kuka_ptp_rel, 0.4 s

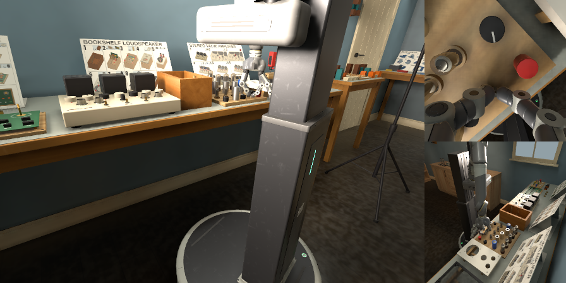R joints 55 47 -6 119 12 17 76, 279 -385 861, 0 0 -100, -91 -41 0, 1, tips 0 -13 176, 30 103 173, 0 11 178, -30 102 173. Torso joints 885. Base. Camera -289 625 1086, 57 -71 -41, -77 -64 4

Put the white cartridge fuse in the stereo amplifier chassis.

PTP_REL {A1 -1.49, A2 -4.54, A3 -1.73, A4 1.45, A5 -1.21, A6 3.78, A7 -0.59}
GRIP(0.0)
SET_index({index_x 0.0, index_y -3.0, index_z 1.8})
SET_middle({middle_x 0.0, middle_y -1.0, middle_z 0.7})
SET_ring({ring_x 0.0, ring_y -4.2, ring_z 1.4})
